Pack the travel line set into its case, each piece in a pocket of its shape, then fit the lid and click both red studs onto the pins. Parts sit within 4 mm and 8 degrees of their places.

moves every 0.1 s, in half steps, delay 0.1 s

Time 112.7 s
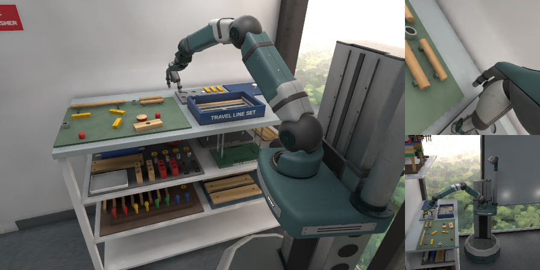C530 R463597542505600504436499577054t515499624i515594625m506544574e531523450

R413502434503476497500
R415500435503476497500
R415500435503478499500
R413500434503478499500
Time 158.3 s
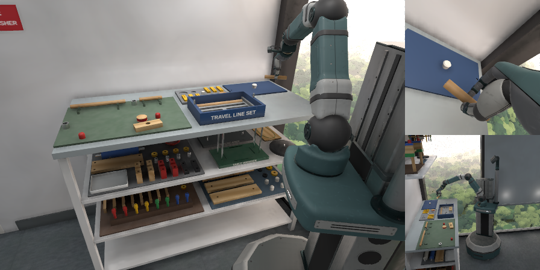C530 R593587560496600500513500599005t515533624i516560625m506544563e589510446

hold
hold
R473498476500496500500
R446498453502490498500
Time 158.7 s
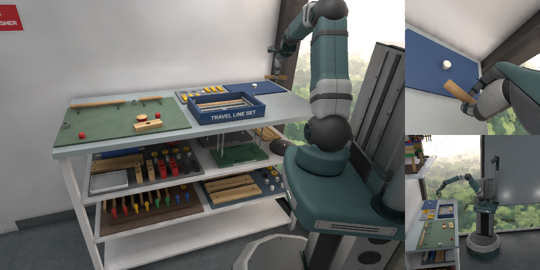C530 R593587560496600500512500599005t515533624i516560625m506544563e589510446

R428498436504486499500
R422498431502484498500
R417498429502484500500
R415498428502482500500t502510497m500501499
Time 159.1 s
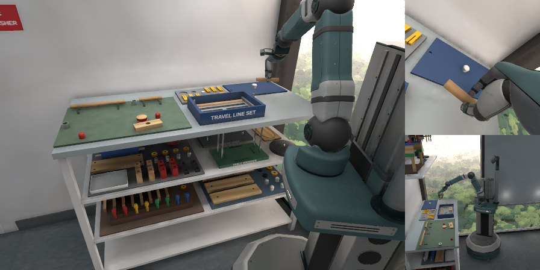C530 R578586546497600503501498600005t515533624i516560625m506544563e585503435

R415496428502480500500
R413498428502480500500
R413498428502480500500
R413500428502478500500
